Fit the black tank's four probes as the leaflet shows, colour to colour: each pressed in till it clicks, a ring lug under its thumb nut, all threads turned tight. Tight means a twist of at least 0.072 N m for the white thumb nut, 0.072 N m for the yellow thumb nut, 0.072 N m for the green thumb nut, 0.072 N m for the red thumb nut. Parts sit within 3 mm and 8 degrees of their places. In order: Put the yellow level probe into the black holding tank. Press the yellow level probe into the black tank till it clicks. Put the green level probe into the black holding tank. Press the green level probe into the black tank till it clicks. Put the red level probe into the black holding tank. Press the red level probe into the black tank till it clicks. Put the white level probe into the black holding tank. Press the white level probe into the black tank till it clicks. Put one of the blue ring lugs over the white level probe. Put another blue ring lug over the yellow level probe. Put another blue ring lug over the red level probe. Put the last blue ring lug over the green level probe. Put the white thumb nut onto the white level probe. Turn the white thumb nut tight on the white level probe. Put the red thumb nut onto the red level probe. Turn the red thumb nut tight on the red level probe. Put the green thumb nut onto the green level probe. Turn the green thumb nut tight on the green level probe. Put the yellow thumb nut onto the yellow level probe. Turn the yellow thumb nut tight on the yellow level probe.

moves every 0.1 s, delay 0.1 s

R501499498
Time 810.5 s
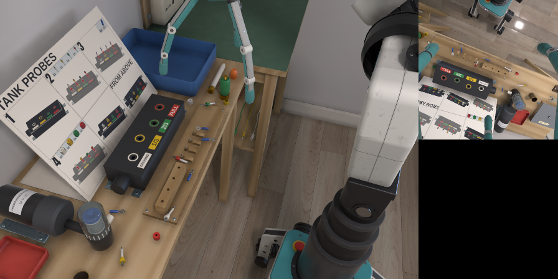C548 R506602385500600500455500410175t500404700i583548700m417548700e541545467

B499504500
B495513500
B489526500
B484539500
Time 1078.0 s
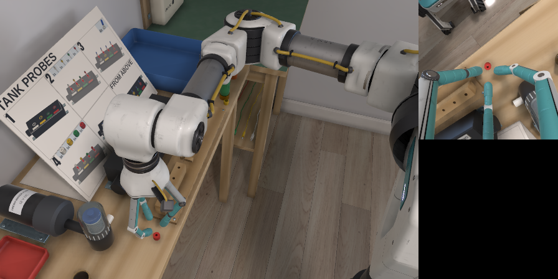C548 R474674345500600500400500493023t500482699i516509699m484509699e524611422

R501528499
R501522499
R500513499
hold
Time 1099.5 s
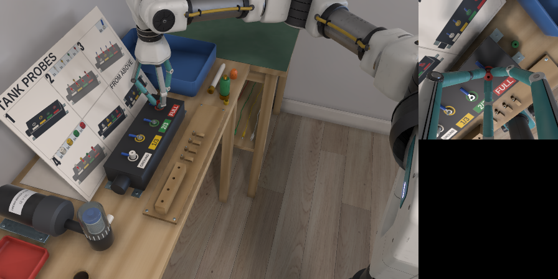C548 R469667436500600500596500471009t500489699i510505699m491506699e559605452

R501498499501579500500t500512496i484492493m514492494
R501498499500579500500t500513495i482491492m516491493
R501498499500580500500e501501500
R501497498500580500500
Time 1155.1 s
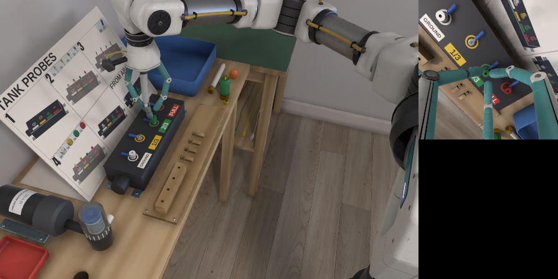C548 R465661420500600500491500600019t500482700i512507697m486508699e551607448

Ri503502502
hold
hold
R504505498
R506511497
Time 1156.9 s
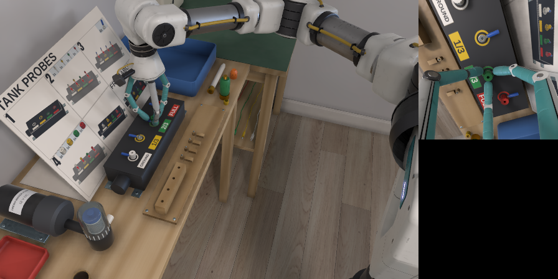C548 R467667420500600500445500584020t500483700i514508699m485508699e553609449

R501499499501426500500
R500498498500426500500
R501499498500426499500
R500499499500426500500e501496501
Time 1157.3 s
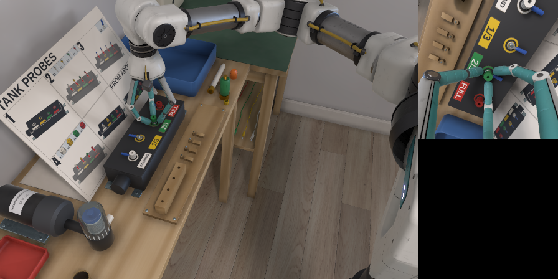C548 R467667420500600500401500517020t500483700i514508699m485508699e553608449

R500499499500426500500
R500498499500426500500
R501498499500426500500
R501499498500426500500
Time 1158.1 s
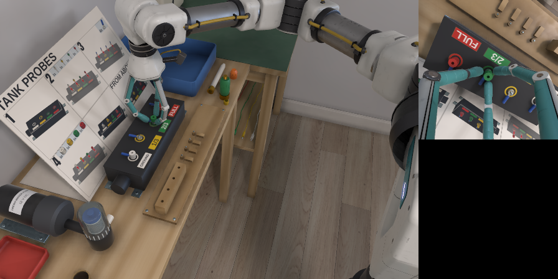C548 R467667420500600500492500400020t500483700i514508699m485508699e553606449

R500498498500426500500e500497500
R501499498500426500500
R500498499500426500500
R501499499500426500500
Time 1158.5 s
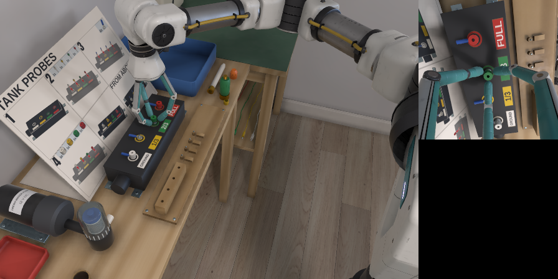C548 R467667420500600500569500427020t500483700i514508699m485508699e553605449

R500499499500426500500e499498500
R500499499500426500500
R500498499500426500500
R501498499500438500500
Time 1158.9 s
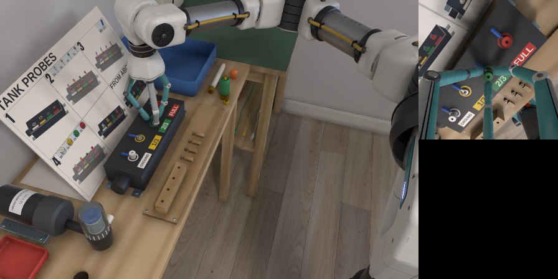C548 R467667420500600500600500502020t500483700i514508699m485508699e553605449

R501498499500460500500
hold
hold
hold
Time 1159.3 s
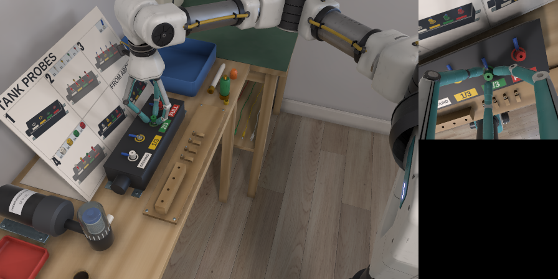C548 R467667420500600500593500536020t500483700i514508699m485508699e553605449

hold
Rt500503500i498499500m502499500
Rt500505500i496498500m504498500
Rt500505500i496498500
Rt500505500i496498500m504498500
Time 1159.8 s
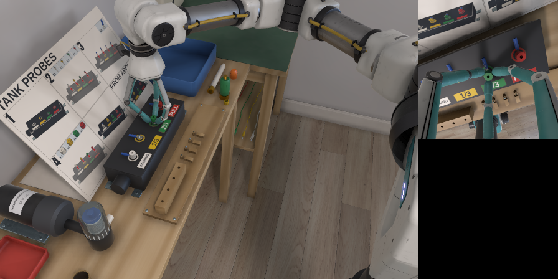C548 R467667420500600500593500536013t500488700i511507700m488507699e553605449

Rt500501500i499500500m504497500
Rt500502499i499499499m501499499
Rt500507497i492495497m507496497
Rt500512495i486492494m513493494
R501499499500504500500t500511496i487492495m512493495
R501499498500524501500t500510497e501499501
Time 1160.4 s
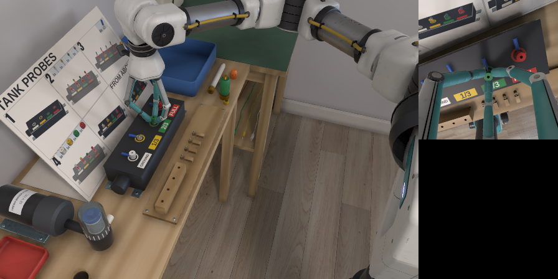C548 R467667420500600500594500535009t500489699i510506699m491506699e553605449

R501499498500548501500
R501499499500567501500m510492496
R500499499500576500500
R500499499500579500500t500512496i486492494m512491495e499501499
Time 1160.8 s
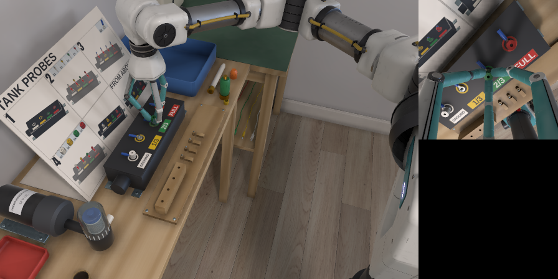C548 R467667420500600500597500474009t500489699i510506699m491507699e554605450

R500499498500579500500t500513496i485491494m514490494
R501498498500579500500t500514495i483490493m515489493
R501499498500579500500m515488493
R500499498500580500500e500501500
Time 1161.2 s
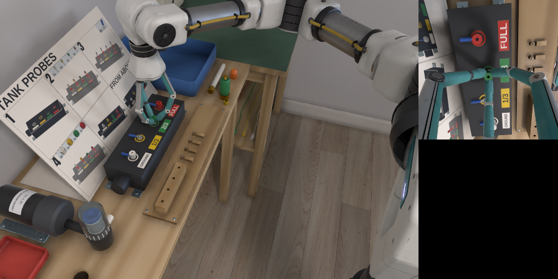C548 R467667420500600500541500409009t500490699i509506699m491506699e554606449

R500498498500580500500i484490493
R500498499500580500500
R501498499500579500500
R501498499500579500500
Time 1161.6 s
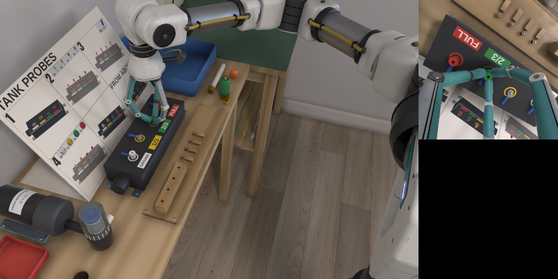C548 R467667420500600500454500411009t500489699i510506699m491506699e553606449

R501499498500579500500e500503500
R500499498500580500500
R500498498500580501500
R500498499500580501500
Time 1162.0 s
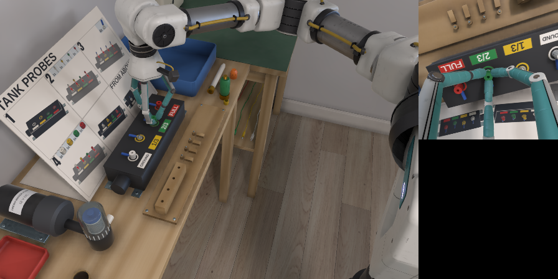C548 R467667420500600500402500480009t500489699i509506699m491506699e553607449

R501498499500579501500e501503500
R500498499500579500500
R500498499500579500500
R500498498500580500500i484489493m514488493e499503499
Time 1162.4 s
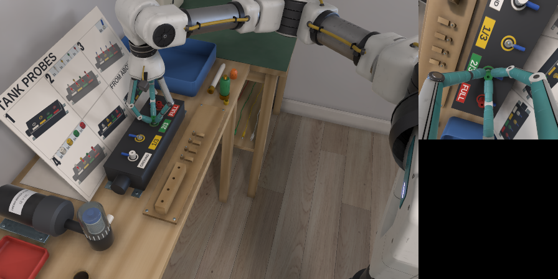C548 R467667420500600500422500563009t500489699i509506699m491506699e553609449

R501498498500580501500
R501498498500580501500
R501498499500579501500e501504500
R500498499500579500500
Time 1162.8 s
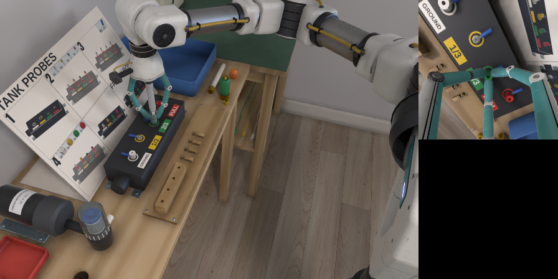C548 R467667420500600500501500600009t500489699i509506699m491506699e553610449

R500498498500575500500
R500498498500555500500
R501498498500531500500
hold
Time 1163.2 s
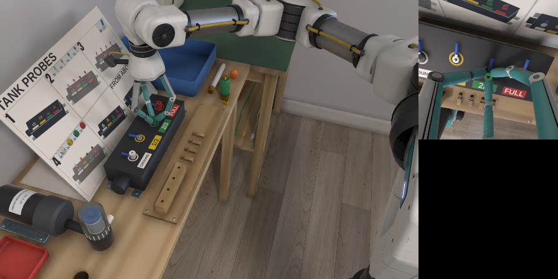C548 R467667420500600500563500578009t500489699i509506699m491506699e553611448

hold
hold
hold
R500499499500475500500t500507498i492494497m507493497e501496501
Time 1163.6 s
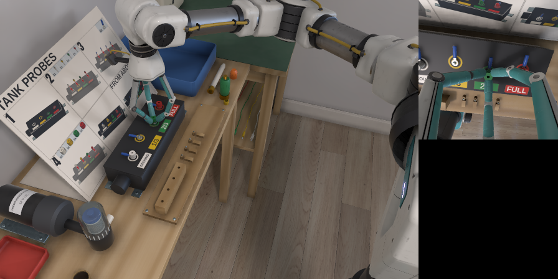C548 R467667420500600500565500576009t500489699i509506699m491506699e553611448

R500499499500451500500t500501500i499500500m500500501
R500499499500431500500t500499500i501500500m499501500
R501499498500424500500t500498500i502500500
R501499498500421500500t500498500i502500500m499501499e501497501
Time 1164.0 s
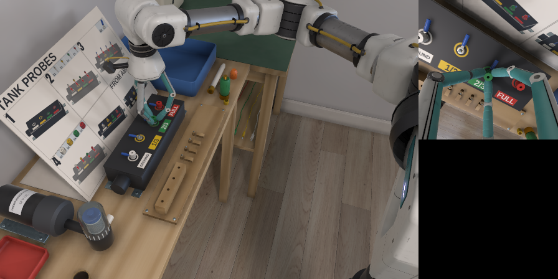C548 R467667420500600500508500600013t500487700i511507699m489507699e553610448

R501499499500420500500t500497500i502501500m498502500
R500499499500420500500m498502500
R500499499500421500500m499501500e501496501
R501499499500421500500t500499500i501500500
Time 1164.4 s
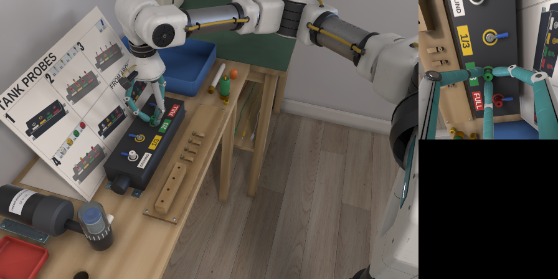C548 R467667420500600500428500569018t500485700i513508700m487508699e553609449

R501498499501421500500i501500500
R501498499501420500500m499500500
R500498499500420500500e501497501
R500499499500420500500
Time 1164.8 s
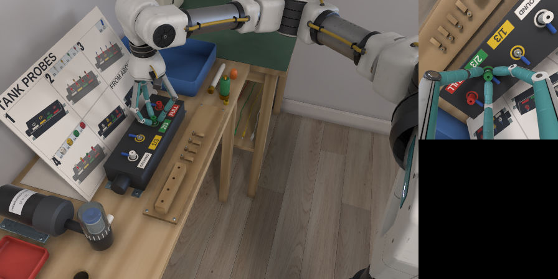C548 R467667420500600500401500487019t500484700i514508700m486508699e553608449

R500499499500421500500
R501499498500421500500e499497500
R501498498501421500500
R501498499501421500500
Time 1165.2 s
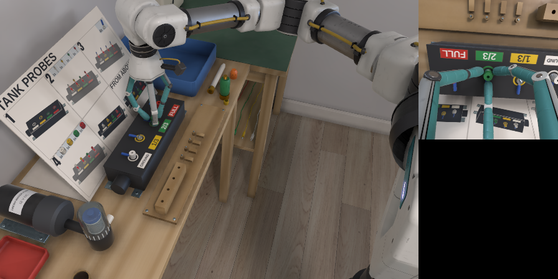C548 R467667420500600500448500415019t500484700i514508700m486508699e553607449

R501499499501420500500
R500499499500420500500e500497500
R500499498500420499500
R501498499500421500500
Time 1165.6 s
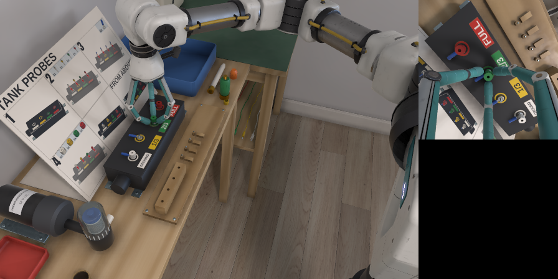C548 R467667420500600500534500406019t500484700i514508700m486508699e553606449

R501499498500421500500
R501499499500421500500e501498501
R500499499501420500500
R500498499501420500500
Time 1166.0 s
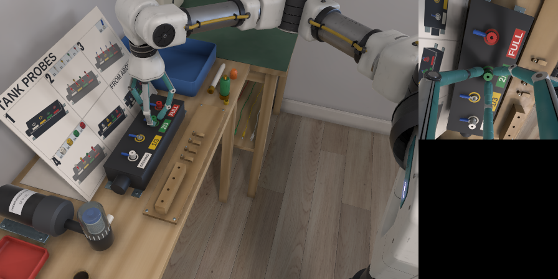C548 R467667420500600500594500467019t500484700i514508700m486508699e553605449

R500498499500424500500
R501498499500445500500
hold
hold
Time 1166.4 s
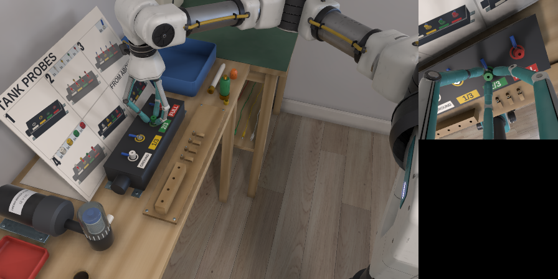C548 R467667420500600500594500534019t500484700i514508700m486508699e553605449

hold
R500499498
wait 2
Rt500503500i497498500m502499500
Rt500505500i495497500m504498500
